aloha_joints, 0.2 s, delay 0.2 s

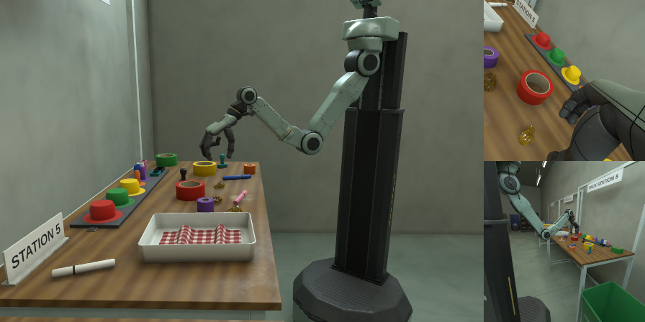R joints 35 30 102 2 -96 -3, 612 -344 967, -2 0 -100, 85 -52 -1, 60, tips 19 17 148, 31 96 150, 8 96 150, -14 49 80. Torso joints 619. Base. Camera 1602 582 1246, -76 -62 -22, -63 77 1
[0.612, 0.519, 1.781, 0.029, -1.668, -0.057, 0.52, 0.019, 0.017, 0.148, 0.031, 0.096, 0.150, 0.008, 0.096, 0.150, -0.014, 0.049, 0.080, 0.619, 0.000, 0.000, 0.000]

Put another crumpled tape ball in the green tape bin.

[0.542, 0.493, 1.731, -0.002, -1.580, -0.005, 0.53, 0.020, 0.016, 0.148, 0.031, 0.097, 0.150, 0.008, 0.096, 0.150, -0.014, 0.048, 0.079, 0.619, 0.000, 0.000, 0.000]
